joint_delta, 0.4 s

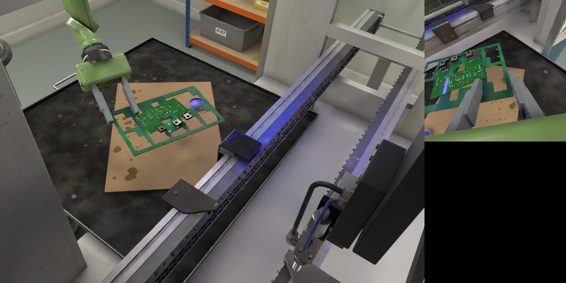R joints -32 41 132 -140 64 -24, 438 82 121, 79 -31 -53, -37 -93 0, 49. Camera 918 -303 662, -37 59 -71, 81 58 6

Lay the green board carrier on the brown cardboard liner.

R488621480438562578491
